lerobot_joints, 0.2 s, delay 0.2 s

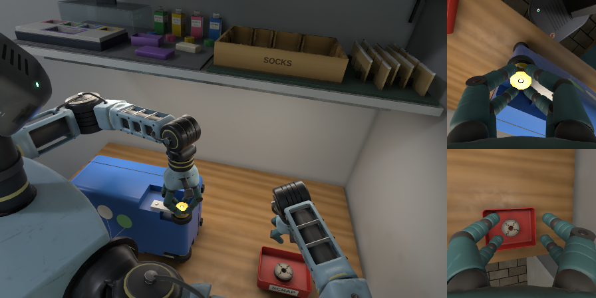R joints 74 72 -79 114 -117 74 -66, 520 -326 163, 42 -8 -90, 31 -92 23, 58, tips 19 -38 131, 19 37 131, -19 37 131, -19 -37 131. L joints 91 9 -82 100 -87 98 -127, 370 -52 233, 0 0 -100, -78 63 0, 10, tips 18 12 131, 19 -14 131, -19 -12 131, -19 11 131. Torso joints 692. Base. Camera -38 -393 774, 72 41 -56, 53 -84 8
{"right_j1.pos": 73.9, "right_j2.pos": 71.9, "right_j3.pos": -78.6, "right_j4.pos": 114.0, "right_j5.pos": -117.2, "right_j6.pos": 73.6, "right_j7.pos": -66.1, "right_grip.pos": 52, "right_thumb_x.pos": 18.8, "right_thumb_y.pos": -37.6, "right_thumb_z.pos": 131.3, "right_index_x.pos": 18.6, "right_index_y.pos": 36.7, "right_index_z.pos": 131.4, "right_middle_x.pos": -18.6, "right_middle_y.pos": 37.3, "right_middle_z.pos": 131.4, "right_ring_x.pos": -18.6, "right_ring_y.pos": -36.9, "right_ring_z.pos": 130.9, "left_j1.pos": 91.4, "left_j2.pos": 9.0, "left_j3.pos": -81.9, "left_j4.pos": 100.1, "left_j5.pos": -87.4, "left_j6.pos": 97.9, "left_j7.pos": -127.4, "left_grip.pos": 9, "left_thumb_x.pos": 18.4, "left_thumb_y.pos": 11.7, "left_thumb_z.pos": 131.2, "left_index_x.pos": 18.6, "left_index_y.pos": -14.0, "left_index_z.pos": 131.4, "left_middle_x.pos": -18.6, "left_middle_y.pos": -11.5, "left_middle_z.pos": 130.6, "left_ring_x.pos": -18.6, "left_ring_y.pos": 11.2, "left_ring_z.pos": 130.8, "t1.pos": 692.4, "forward.pos": 0.0, "left.pos": 0.0, "turn_left.pos": 0.0}

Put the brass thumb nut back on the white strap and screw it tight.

{"right_j1.pos": 73.9, "right_j2.pos": 71.8, "right_j3.pos": -78.6, "right_j4.pos": 114.0, "right_j5.pos": -117.2, "right_j6.pos": 73.6, "right_j7.pos": -66.1, "right_grip.pos": 53, "right_thumb_x.pos": 18.9, "right_thumb_y.pos": -37.8, "right_thumb_z.pos": 131.5, "right_index_x.pos": 18.6, "right_index_y.pos": 37.0, "right_index_z.pos": 131.4, "right_middle_x.pos": -18.6, "right_middle_y.pos": 37.6, "right_middle_z.pos": 131.4, "right_ring_x.pos": -18.6, "right_ring_y.pos": -37.3, "right_ring_z.pos": 131.0, "left_j1.pos": 91.3, "left_j2.pos": 8.8, "left_j3.pos": -81.7, "left_j4.pos": 100.0, "left_j5.pos": -87.4, "left_j6.pos": 98.2, "left_j7.pos": -141.4, "left_grip.pos": 5, "left_thumb_x.pos": 18.9, "left_thumb_y.pos": 10.5, "left_thumb_z.pos": 130.1, "left_index_x.pos": 18.6, "left_index_y.pos": -10.2, "left_index_z.pos": 130.2, "left_middle_x.pos": -18.6, "left_middle_y.pos": -10.2, "left_middle_z.pos": 130.5, "left_ring_x.pos": -18.6, "left_ring_y.pos": 10.3, "left_ring_z.pos": 130.5, "t1.pos": 692.4, "forward.pos": 0.1, "left.pos": 0.0, "turn_left.pos": 0.0}
